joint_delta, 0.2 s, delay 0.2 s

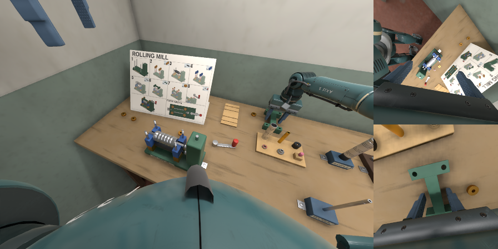R joints 87 44 -105 55 -82 75 -148, 577 -400 25, 0 0 -100, 38 92 0, 51. L joints 157 41 -120 95 -42 105 -33, 360 218 427, 0 0 -100, 98 18 0, 110. Torso joints 407. Base. Head 4 48. Camera 108 5 473, 67 5 -74, 7 -100 0

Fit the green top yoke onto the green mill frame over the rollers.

R494499500498499494500500 B500500500 E500499
